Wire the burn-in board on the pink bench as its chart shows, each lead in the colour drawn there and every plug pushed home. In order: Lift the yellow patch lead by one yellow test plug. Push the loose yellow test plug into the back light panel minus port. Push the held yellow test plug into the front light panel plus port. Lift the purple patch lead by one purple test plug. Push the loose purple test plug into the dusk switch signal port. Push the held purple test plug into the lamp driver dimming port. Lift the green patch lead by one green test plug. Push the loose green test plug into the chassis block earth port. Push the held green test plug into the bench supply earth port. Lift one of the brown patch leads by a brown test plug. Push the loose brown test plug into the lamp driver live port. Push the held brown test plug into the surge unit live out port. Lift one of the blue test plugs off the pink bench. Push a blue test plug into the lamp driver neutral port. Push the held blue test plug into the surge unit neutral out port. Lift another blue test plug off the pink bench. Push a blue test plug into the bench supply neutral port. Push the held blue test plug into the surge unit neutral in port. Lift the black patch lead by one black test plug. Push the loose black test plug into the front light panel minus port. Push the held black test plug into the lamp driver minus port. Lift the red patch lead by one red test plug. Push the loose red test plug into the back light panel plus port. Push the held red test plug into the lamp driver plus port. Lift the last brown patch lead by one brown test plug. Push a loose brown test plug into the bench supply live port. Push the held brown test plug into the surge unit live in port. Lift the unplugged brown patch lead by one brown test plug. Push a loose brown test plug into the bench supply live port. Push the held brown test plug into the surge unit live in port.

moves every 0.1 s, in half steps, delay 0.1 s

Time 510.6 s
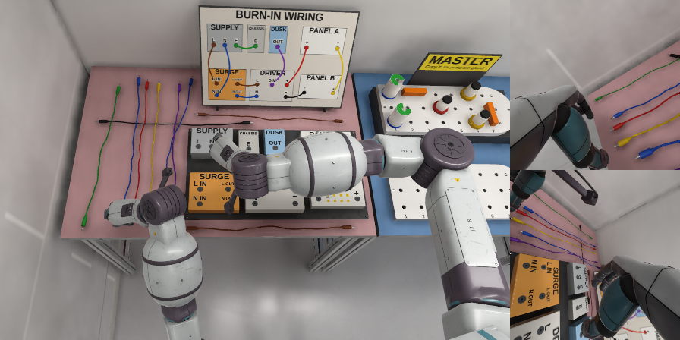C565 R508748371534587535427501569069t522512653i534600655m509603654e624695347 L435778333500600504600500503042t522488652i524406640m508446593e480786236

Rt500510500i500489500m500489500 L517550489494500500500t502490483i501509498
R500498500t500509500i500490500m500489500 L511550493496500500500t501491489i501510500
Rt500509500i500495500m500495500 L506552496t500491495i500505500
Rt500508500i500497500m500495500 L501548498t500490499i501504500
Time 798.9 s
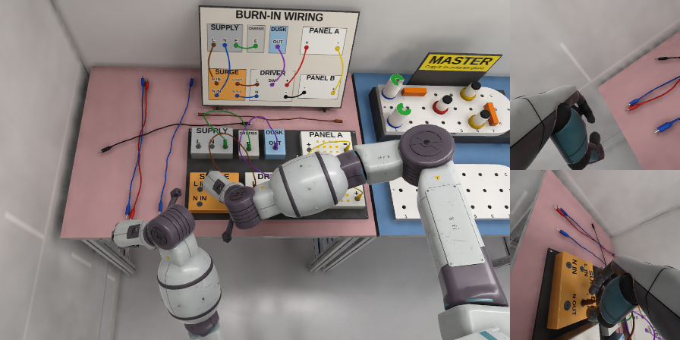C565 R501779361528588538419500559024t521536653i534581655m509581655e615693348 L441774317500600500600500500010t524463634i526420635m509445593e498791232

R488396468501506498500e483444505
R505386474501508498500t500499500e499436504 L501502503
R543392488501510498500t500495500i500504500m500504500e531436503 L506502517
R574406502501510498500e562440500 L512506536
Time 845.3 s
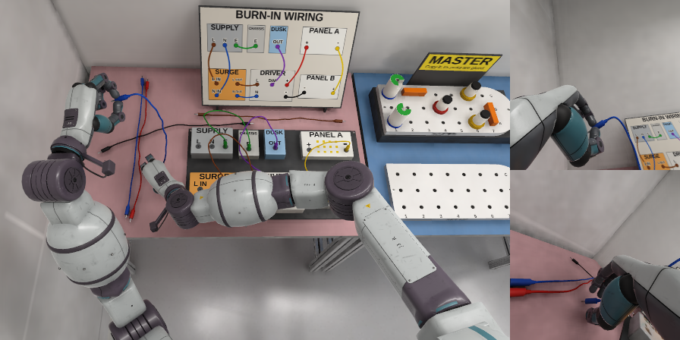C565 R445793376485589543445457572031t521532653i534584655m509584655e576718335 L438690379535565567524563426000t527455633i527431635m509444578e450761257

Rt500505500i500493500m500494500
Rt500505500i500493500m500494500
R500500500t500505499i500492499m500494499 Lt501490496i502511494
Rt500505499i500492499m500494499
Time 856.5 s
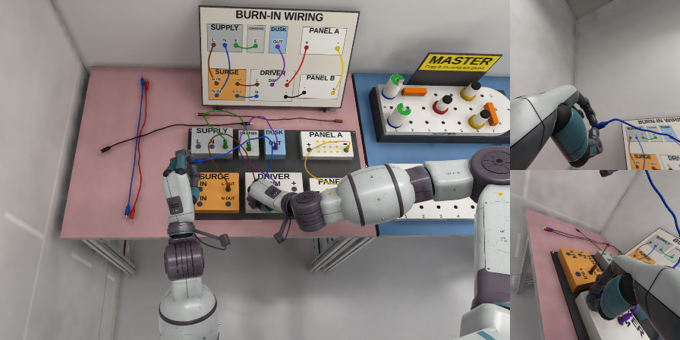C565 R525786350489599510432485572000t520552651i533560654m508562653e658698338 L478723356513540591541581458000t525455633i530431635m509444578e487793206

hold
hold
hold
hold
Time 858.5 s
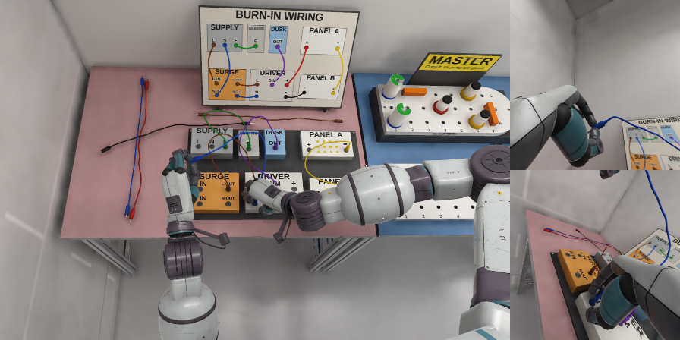C565 R525786350489599510433485572026t522534653i534580654m509581654e658698338 L477723357513540591541581458000t526456633i527431635m509444578e487793206

Lt500490496i503512492
R496488494
R490470488
R482444480491508501500e485470512
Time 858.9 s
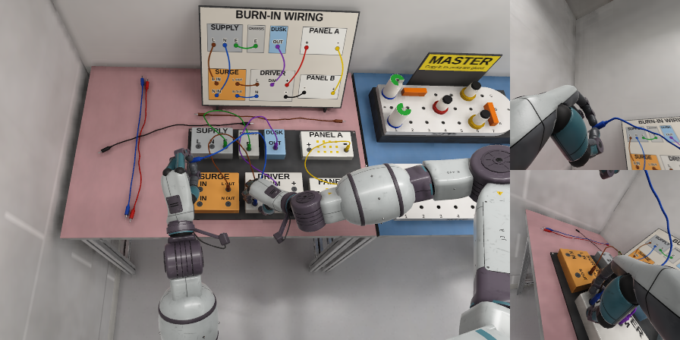C565 R525785350489599510433485572024t522536653i534580654m509581654e658697338 L477723357513540591541581458000t526455633i530431635m509444578e487793206

R479424477482520502500e477458515
R475410476471530504500e475454516
R475408480464538506500t500499500i500501500m500501500e475456514
R475410487462540505500t500498500i500502500m500502500e472460513
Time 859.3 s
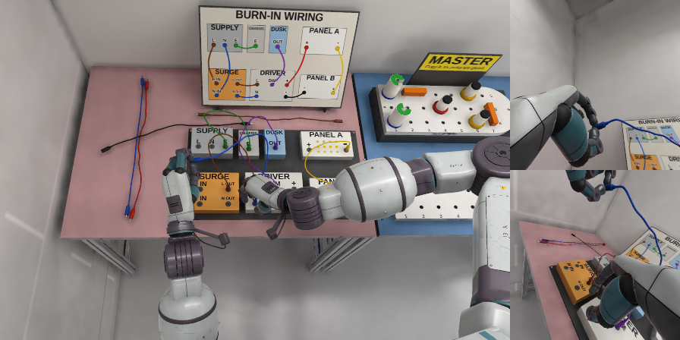C565 R521770346487599501442492581024t522536653i534580654m509581654e654690341 L477723357513540591541581458000t526455633i531431635m509444578e487793206

R472408496462542505500e470460512
R469408503459542506500e468460512
R465408508459542506500e467464513
R464408512460540504500e468466512
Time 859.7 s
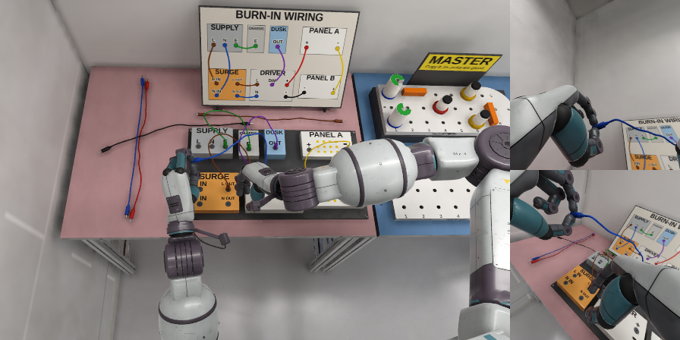C565 R515752343479596479468514594028t522534653i534582654m509583654e649682343 L478723357513540591541581458000t526455633i531431635m509444578e487793206

R465408513460540504500e466468511
R465408513461542507500e469470508
R466414511461542507500e469476508
R464410510461540507500e467474507
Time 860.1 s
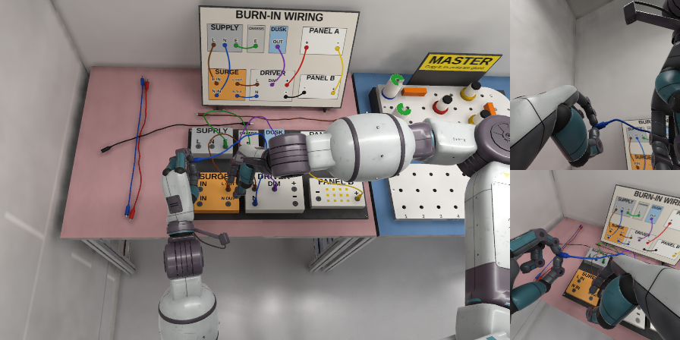C565 R507733345466586461494539592028t522534653i534582654m509583654e643676345 L477723357513541591541581458000t526455633i531431635m509444578e487793206

R466412511462540505500
R462420522464540506500
R454428538466536506500
R451456557475526504500
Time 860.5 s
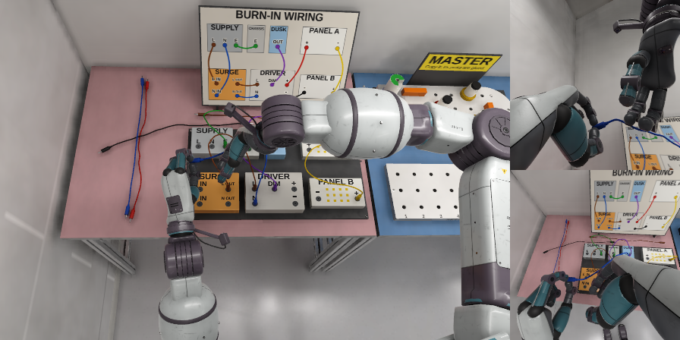C565 R499714347449572453517562576028t522534653i534582654m509583654e636671346 L477723357513540591541581458000t526455633i531431635m509444578e487793206

R452484567485514501500
R462504563493506502500e457502506
R471508549
R487504529
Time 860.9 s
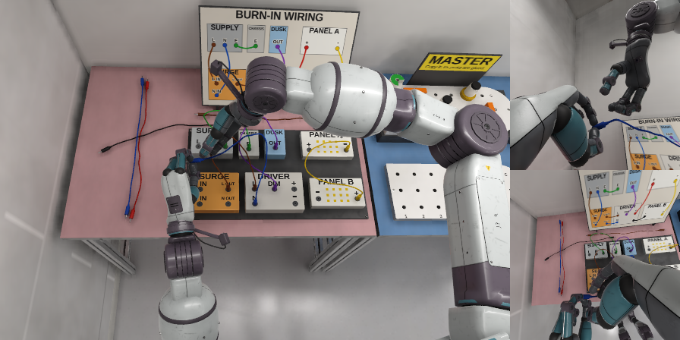C565 R489709359442564450525572564028t522534653i534582654m509583654e626671348 L477723357513541591541581458000t526455633i531431635m509444578e488793206

hold
hold
hold
R498520493505510508500
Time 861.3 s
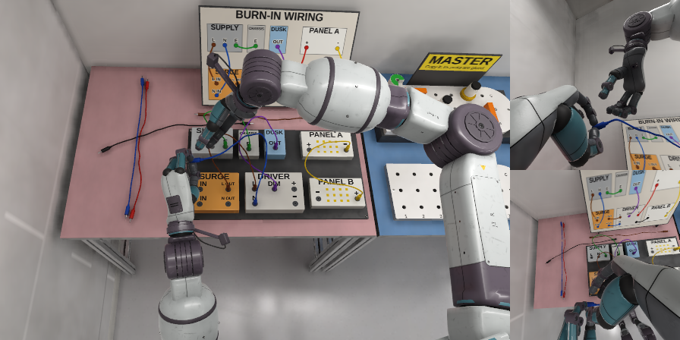C565 R488709363441564450524572565028t522534653i534582654m509583654e624672348 L478723357513540591541581458000t526455633i531431635m509444578e487793206

R497540484508520518500
R498550476507522522500
R494544476506518519500
R487536478504510512500 Lt502490496
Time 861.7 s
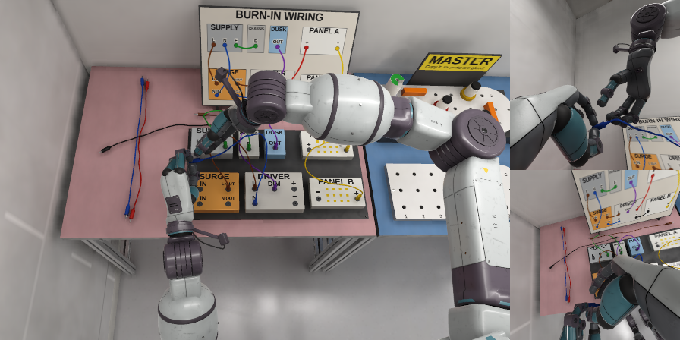C565 R487715361431560460524572565028t522534653i534582654m509583654e630677348 L477723357513541591541581458000t526455633i531431635m509444578e487793206

R483530483
R486516491500502500500
hold
hold
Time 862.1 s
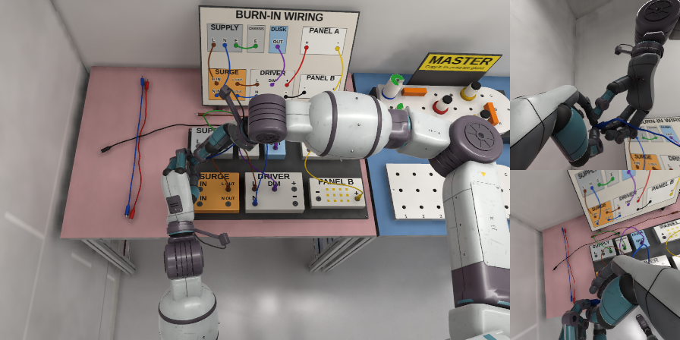C565 R484721358426557464524572566028t522534653i534582654m509583654e631681347 L477723357513540591541581458000t526455633i531431635m509444578e487793206

R503500499t500502500i500499500m500499500
Rt500506500i500496500m500495500e502494501
Ri500496500
Rt500505500i500495500m500495500
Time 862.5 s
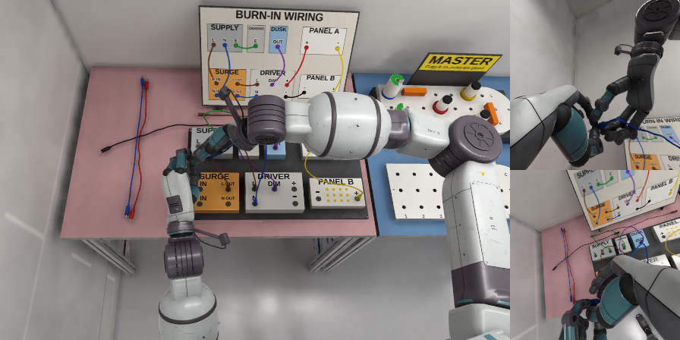C565 R484721357426557464524572565025t522536653i534581654m509581654e631681347 L478723357513540591541581458000t526455633i531431635m509444578e487793206

Rt500505500i500495500m500495500
Ri500495500m500495500
Rt500505500i500495500m500495500
Rt500506499i500495500m500495500
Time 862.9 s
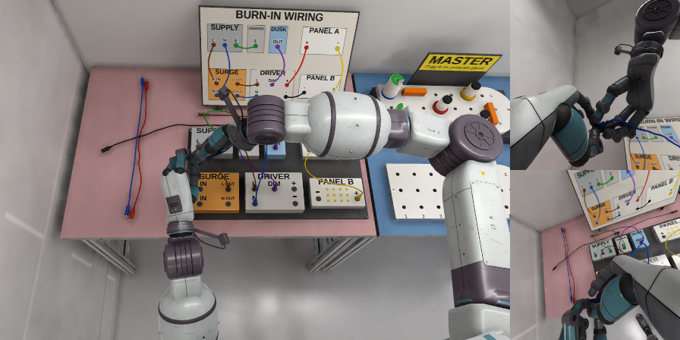C565 R484721357426557464524572565013t522541654i534574655m509574654e631681347 L477723357513540591541581458000t526455633i531431635m509444578e487793206

Rt500507499i500495500m500495500
Rt500507499i500495500m500498500
Rt500501500i500495500m500501500
Rt501504499i500499500m500498499
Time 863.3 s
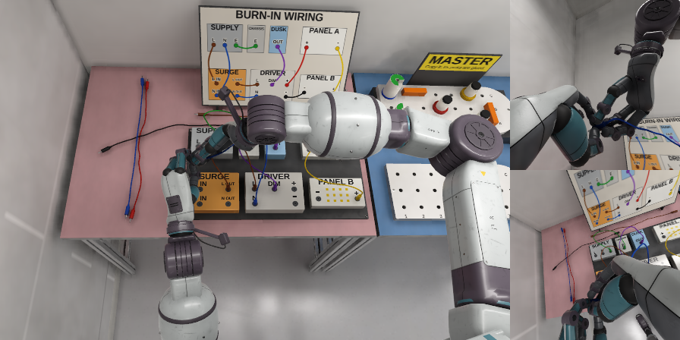C565 R484721357426557464524572565005t521544654i534568655m509570655e631681347 L477723357513540591541581458000t526455633i531431635m509444578e487793206

Rt501508498i499499499m500495498
Rt501509497
Rt501509497i499497498m499495498
hold
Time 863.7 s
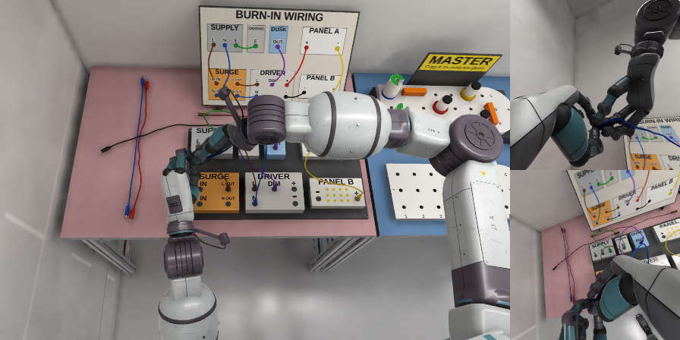C565 R484721357426557464524572565004t521545654i533568655m509570655e631681347 L477723357513540591541581458000t526455633i531431635m509444578e487793206

hold
hold
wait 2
Lt501494498i499508495
Lt500499500i500501500
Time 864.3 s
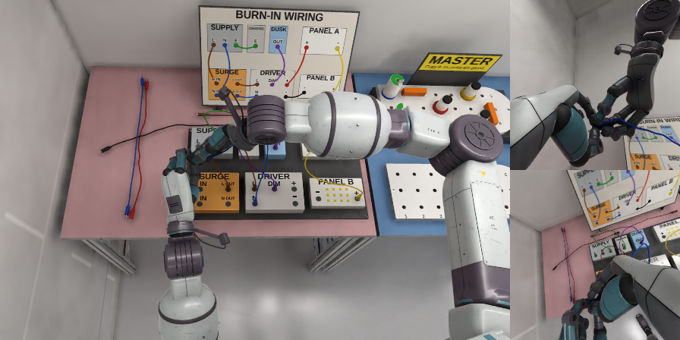C565 R484721357426557464524572565003t521545653i533567654m509569654e631681347 L477723357513540591541581458000t526455633i531431635m509444578e487793206

Lt500501500i501500500
Li501499500
Lt500501499i500499499
Li500498499
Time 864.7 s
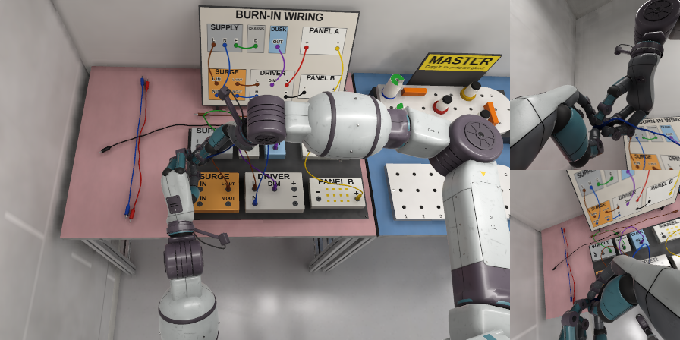C565 R484721358426557464524572565002t521545653i533567654m508569654e631681347 L477723357513540591541581458000t526457634i531430636m509444578e487793206

Lt500505500i500495499
Lt499510502i498489500m500501506
Lt498507500i496489500m500501507
Lt498502499i496494500m500499509
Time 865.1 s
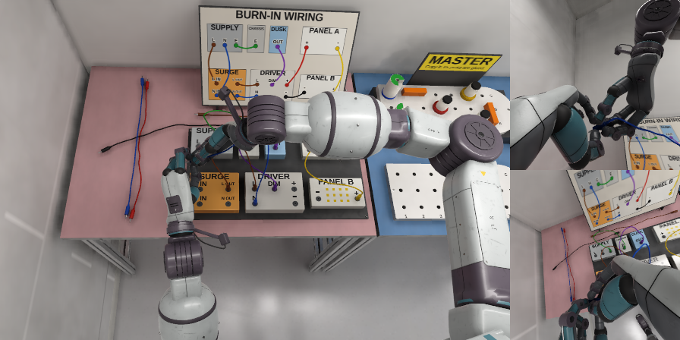C565 R484721357426557464524572565002t521546653i533567654m508569654e631681347 L477723357513540591541581458007t526462634i530424635m509445580e487793206

Li498500500m500500508
Lm500500506
Lm500501504
hold
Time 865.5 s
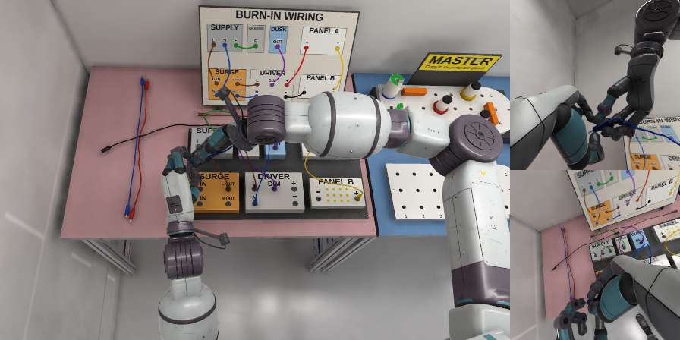C565 R484721357426557464524572565002t521546653i533567654m508569654e631681347 L477723357513540591541581458012t524464633i527419635m509445591e487793206

Li499501500
hold
L491502495
L476504485
R506500500503496499500 L458516474496496499500
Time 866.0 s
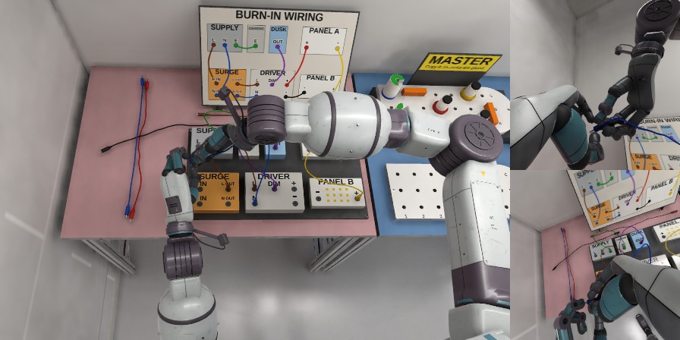C565 R484721358426557464524572565002t521546653i533567654m508569654e631681347 L476723356513540591541581458011t524464633i526420635m509446593e487793206

R520500499508488495500 L450538469488488493500e499500463
R529504498517478489500 L459562472474478488500e515502471
R525514495526468486500 L478576485465468485500e529506496
R515526493532460482500 L487582495459462483500e528506517
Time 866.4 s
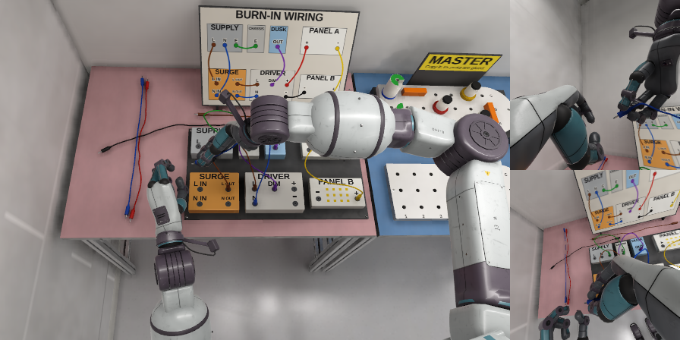C565 R488722357433564462520565573002t521546653i533567654m508569654e633679347 L467732351506550586550573454011t524464633i526420635m509446593e485793199

R510536491533458480500t501509498i499496500 L480582497458460480500e502502530
R503532491534456478500t501510497i499496499m500495498 L462570492458460480500e466492541
R504532489534456478500 L445560486458460482500t500498500i500502500m500500499e451488552
R505530487535458479500 L434550482458460482500t500501500i500500501m499500500e467488567
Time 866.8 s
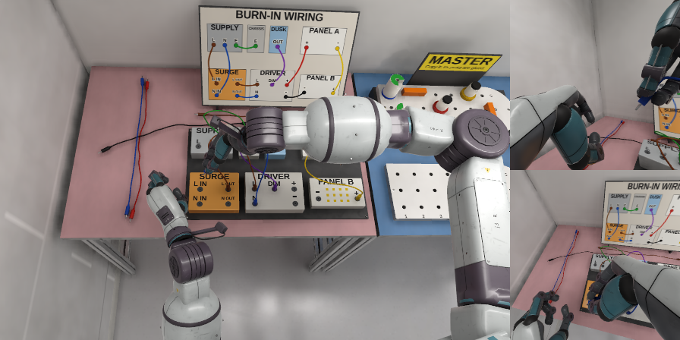C565 R491729355456581462502544590000t522548653i533567654m509568654e631676348 L461749349494572569571552452010t524464633i526420635m509446593e486793203

R509532486535458481500 L429550480456460481500t500498500i500502500m500500499e490490579
R510532485535456481500 L428548482456460481500t500500501i500499500m500500501e484486584
R510534485533456480500 L425548483456460481500e475480585
R507536486533458480500 L422550482456460481500i500499500e477476585
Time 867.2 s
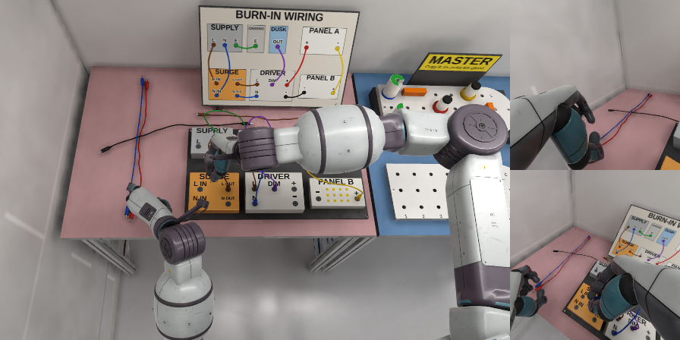C565 R494736353478594473478522595000t522548652i533566654m509568654e627671348 L447760344489589543588529463009t524463633i526421635m509446592e481791216

R507536488533458480500t500506498 L422550482456460481500e481474585
R508542484533458480500t500507498 L423558482456462481500t500500499
R511546483535458481500t500506498 L431570485459466483500
R512550485535456481500t500507498e483490500 L445582488469472486500
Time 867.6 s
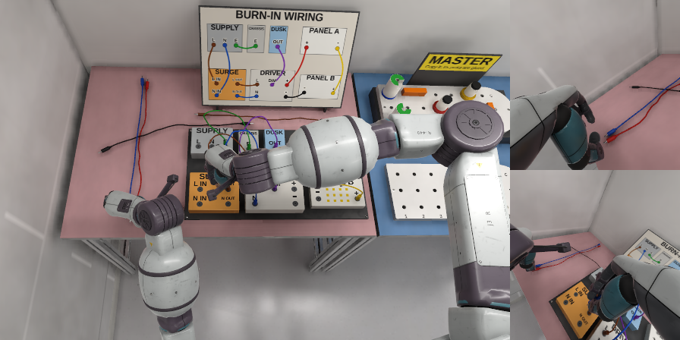C565 R496745351498600492452506588000t522548652i533566654m509568654e624669348 L431773339495599513598507482010t524463633i526420635m509446593e477786231

R515558488533456480500t500505499i500498500m500496499e483494500 L465588491479482492500e484494503
R515566488533460480500e485504501 L481582493489490496500e485500484
R517578489528464483500e486522503 L491564495
R515580495522472487500t500506498i499497499e489530502 L500540500
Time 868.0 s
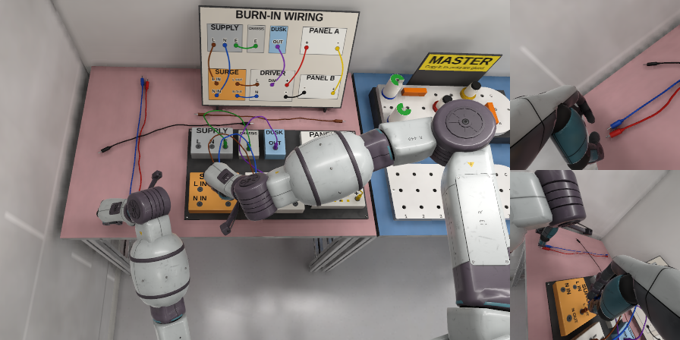C565 R500757349510598518428495570000t522548653i534566655m509568655e621668348 L424789337500600500600500494010t524463633i526420635m509446593e474785234

R515582506514482492500e495538502 L502520501
R512572509508490496500e498538499
R509560510e502536501
R504538506e503526499
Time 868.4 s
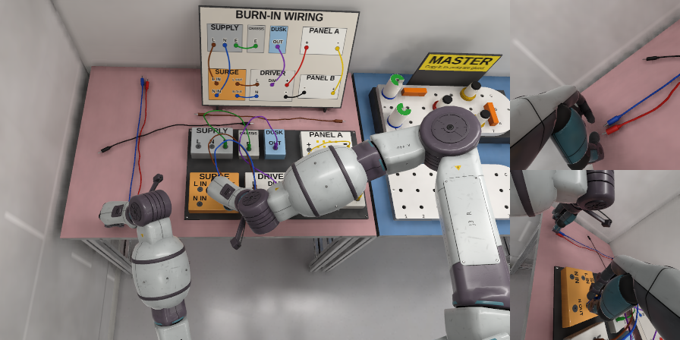C565 R503773350513595528420494560000t523548653i534566655m509568655e619675349 L424793337500600500600500494010t524463633i526420635m509446593e475786232

R504520501
hold
R500500500
hold
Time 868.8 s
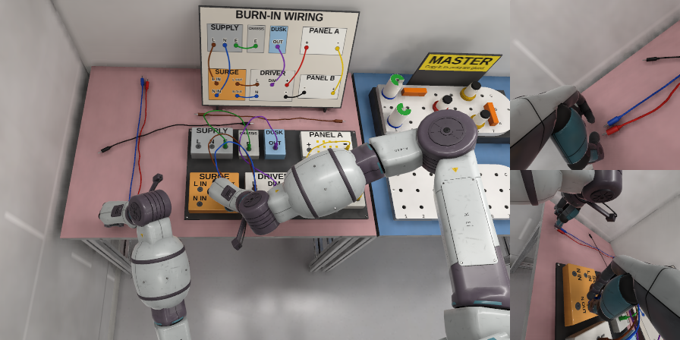C565 R503776351513595528420493560000t523548653i534566655m509568655e619678348 L424793337500600500600500494010t524463633i526420635m509446593e475786232

hold
hold
R499498502
hold
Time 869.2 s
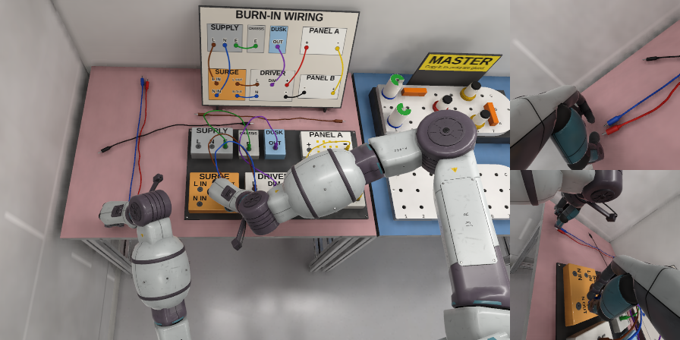C565 R503776351513595528420494560000t523548653i534566655m509568655e619679349 L424793337500600500600500494010t524463633i526420635m509446593e475786231

hold
hold
hold
hold
R504506500488500508500 L496496522500486500500
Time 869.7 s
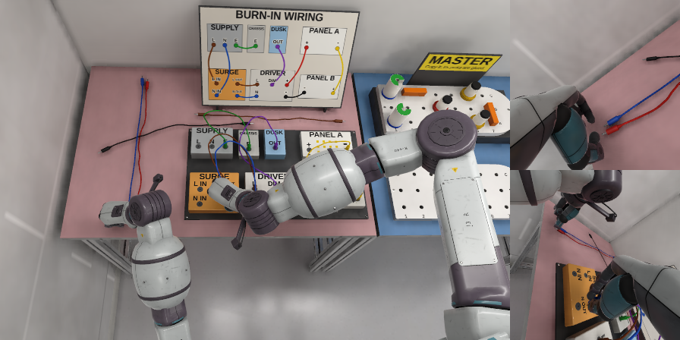C565 R503776351513595528420494560000t523548653i534566655m509568655e619678349 L424793337500600500600500494010t524463633i526420635m509446593e475786231

R507514498477500515500 L492490544500470500500
R511520504473500520500 L490484567499454502500
R509520505476500519500t500508498i499497499m500495498e549522495 L490486573499448502500
R504518506484500513500i499496498 L491496565499454502500
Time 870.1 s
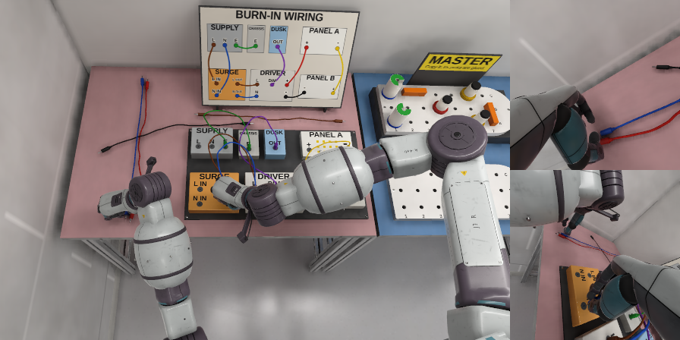C565 R504779351504599514421494561000t523548653i534566655m509568655e627682348 L423791346500600500599500516010t524463633i526420635m509446593e478782244

R499514504 L493508548499466502500
R496512500497500501500t499506498i499497499 L493518525499480502500
R498510499 L497522509
R500508500 L498516499
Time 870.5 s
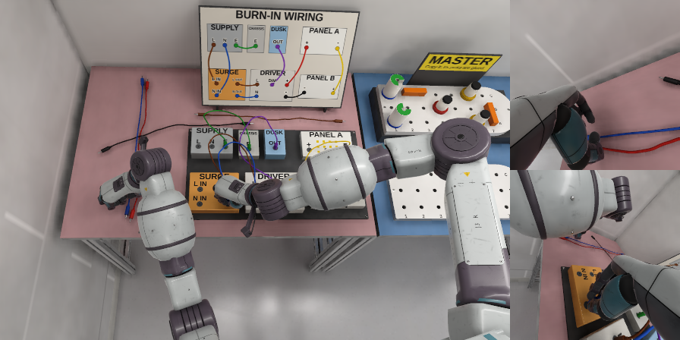C565 R503782351500600509421494561000t522548653i534566654m509568655e630685347 L421793354500600500593500537010t524463633i526420635m509446593e482775260

Rm500496498
Rt500507498m500495498
Rm500496498
Rt500508498i499496499m500495498 L498502499t500499500i500502500
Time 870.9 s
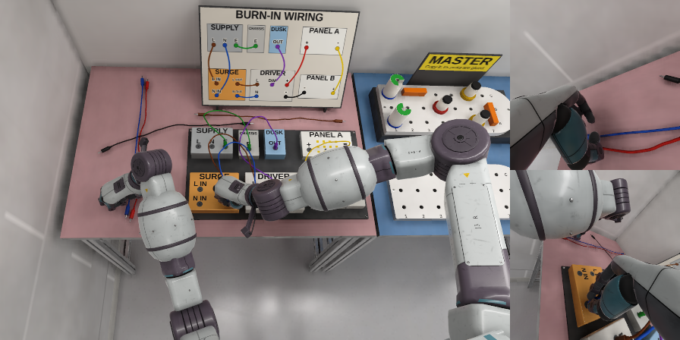C565 R504782351500600509421494561000t522548653i533566654m509568655e630685347 L421794354500600500593500537010t524463633i526420635m509446593e482776260

R503510499t500513496i499494498m499493497 L492500497t500496500i500505500
R503516499t501517494i498492497m499491496 L485500494
R504522500t501517494 L479500492t500497500
R503524499 L476500491t500501500i500501500
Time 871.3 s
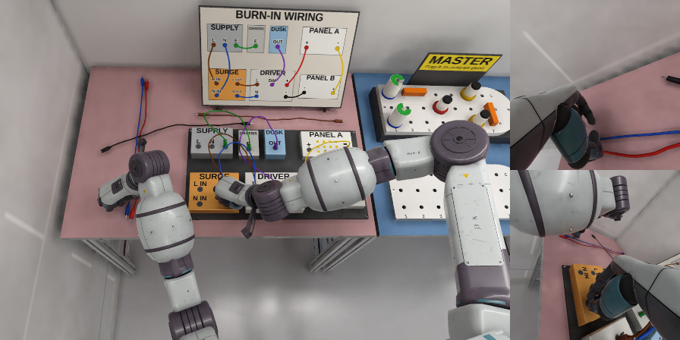C565 R504784351500600509421494561000t523549653i533565654m509567655e630686347 L419795354500600500593500537004t524460633i526424635m509446593e481776260

R505528498m499491496 L474500490t500500499i500503499m500500499
R504528500 L474500488t500501500i500501500m500499500
L474500488
R501514503 L474500490t501496499i501503499m500500499e480498490
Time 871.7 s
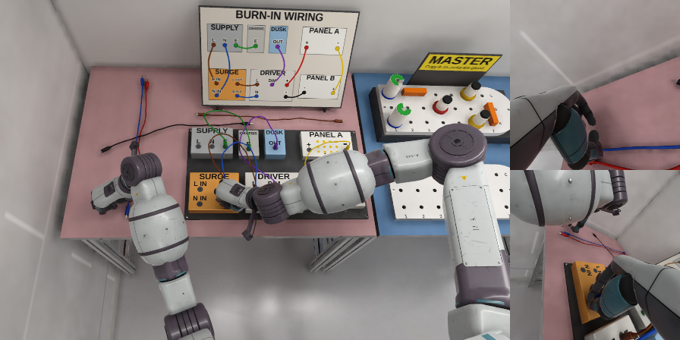C565 R504787350499600509421494561000t523553652i533563653m508564653e631689347 L414795351500600500593500537004t524460633i527426635m509445593e479776258

L474500490t500499500i500499500m500501500
L476498491t500501500i500499500
L487494489t500503501i499497501m500500501
L500484489t500503501i499496500
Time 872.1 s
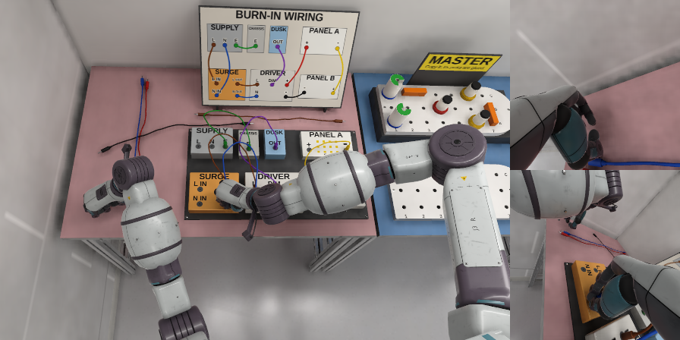C565 R504787350499600509421494561000t522553652i533563654m508563653e631689347 L409794349500600500593500537003t524459632i527426635m509446593e475776256

L511476476t500503501i499495500
L515472465
L515474461
L511478470t500501500
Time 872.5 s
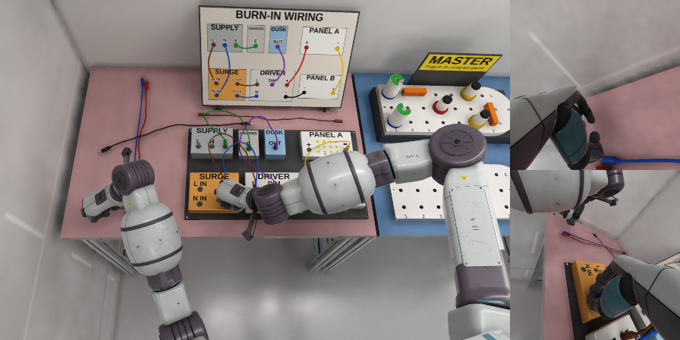C565 R504787350499600509421494561000t522553652i533563654m508563653e631689347 L412789343499600500593500537009t524462633i526421635m509446593e476777253

R500510504 L506488483
hold
L499500502
hold
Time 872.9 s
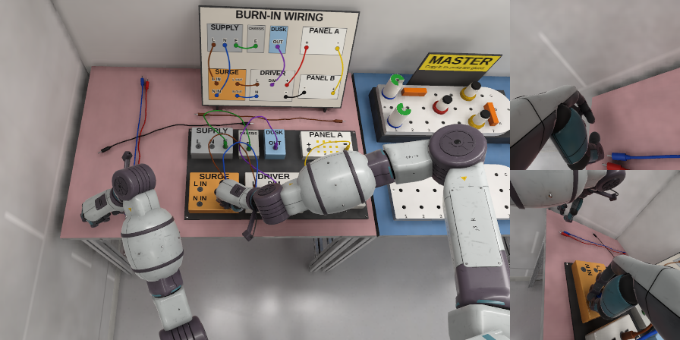C565 R504787350499600509421494561000t522553652i533563654m508563653e631689347 L413787339499600500593500537010t524463633i526421635m509446593e476779250

hold
hold
hold
L499502504
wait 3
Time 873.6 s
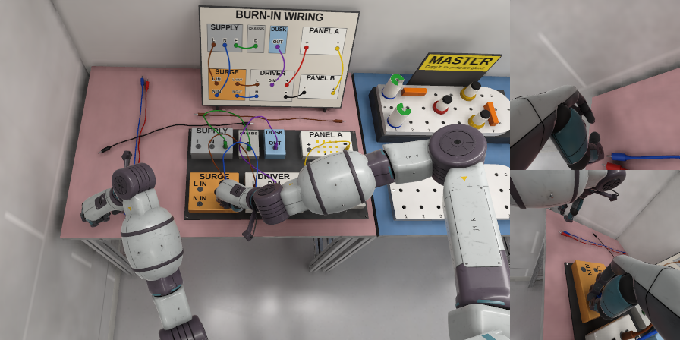C565 R504787350499600509421494561000t522553652i533563654m508563653e631689347 L413787340500600500593500537010t524463633i526421635m509446593e476779250

R501508503t501510496i499497498m500497498
R501506503t501500499i500506500m501505500
R499504502t500487501i502513501m501514501
R499502504t500483502i500511501m501515502
R497500503t500485502i501513502m501515503
R494498504t500488501i501517502m502513502
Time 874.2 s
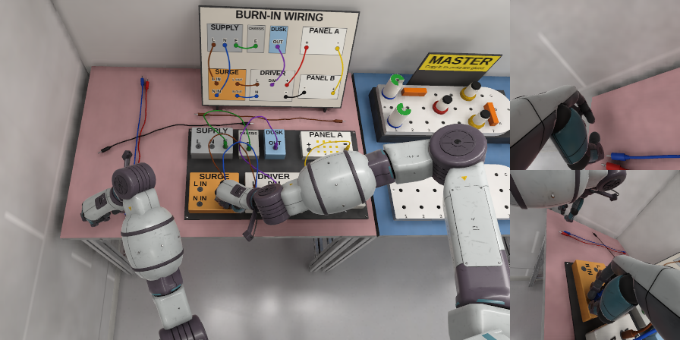C565 R505787350500600509421494561004t522545652i533568652m508572653e631689347 L413787340500600500593500537010t524463633i526421635m509446593e476779251

R493496506t500491501i501518503m502510502
R499496502t500498500i500508501m501502500e496490500
Rt500501500i499498500m500497500
Rt500503500m499496500
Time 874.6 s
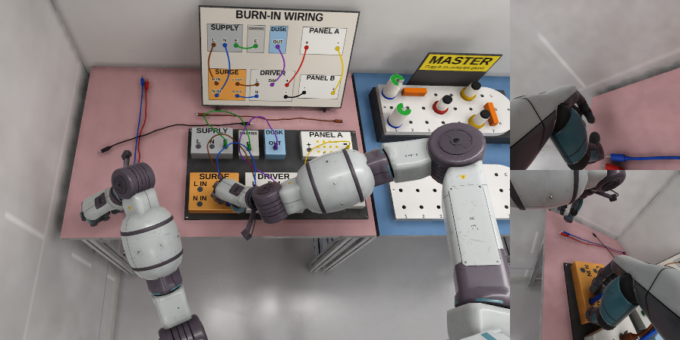C565 R504787351500600509421494561032t521533653i534585655m510585655e630688347 L413787340500600500593500537010t524463633i526421635m509446593e476779251

Ri500496500m499497500 L501502498
hold
hold
hold
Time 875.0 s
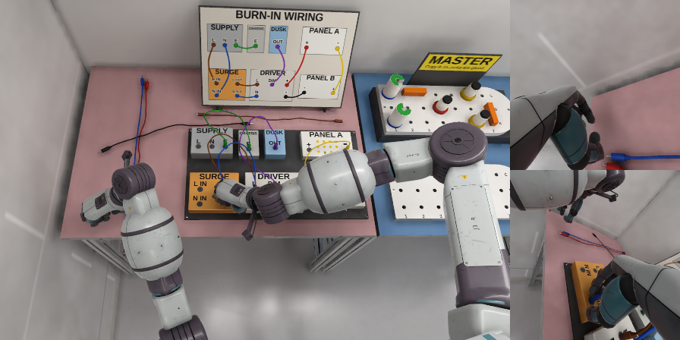C565 R504786350500600509421494561025t522536653i534581655m509581655e630688347 L413787340500600500593500537010t524463633i526421635m509446593e476779250

hold
R500502500
hold
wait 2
R495482492 L511508517500502500500
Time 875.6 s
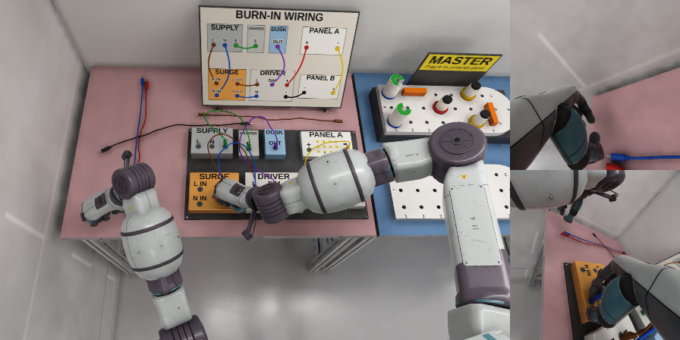C565 R504786350500600509421494561024t522536653i534580655m509581655e630688347 L413787340500600500593500537010t524463633i526421635m509446593e476779250

R489460483501500498500 L522514534500506500500
R480430473507502492500e463450508 L531518548500510500500
R475408469515504482500e434426510 L531522548500510500500
R472386473525508473500e405400508 L528530545500508500500
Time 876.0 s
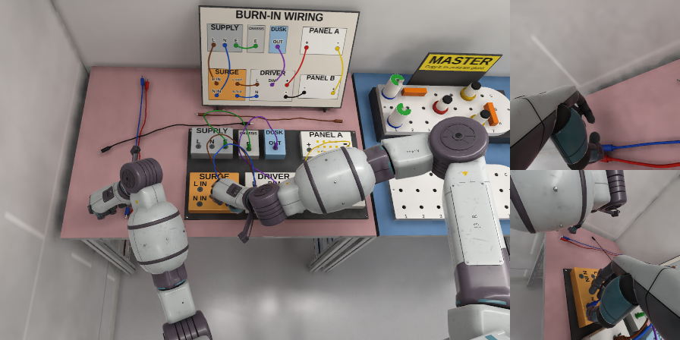C565 R502777347503599512422495562024t522536653i534580655m509581655e628683348 L417790347500600500595500532010t524463633i526421635m509446593e478778253

R476376485530510466500t500498500i500502500m500501499e394384499 L519534535500508500500
R487384506530510466500t500495500i500504500m500504500e407386491 L512536519
R500400523526508469500t500496500m500504500e432402488 L507532509
R509430529519506477500e455432488 L506522502
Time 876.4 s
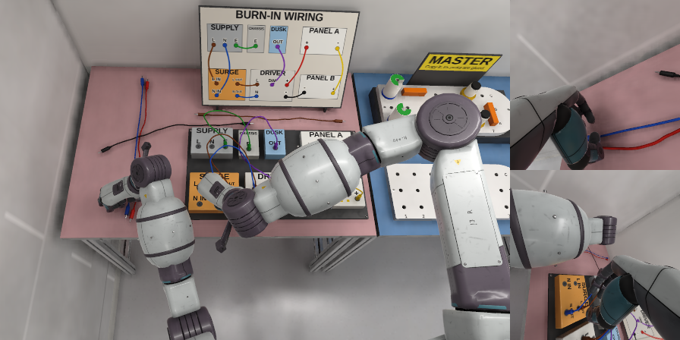C565 R499753347524592530425498566030t521533653i534583655m509583655e610662348 L421796353500600499596501528010t524463633i526421635m509446593e481777256

R509452522513504483500
R504476512508504490500
hold
R498502499
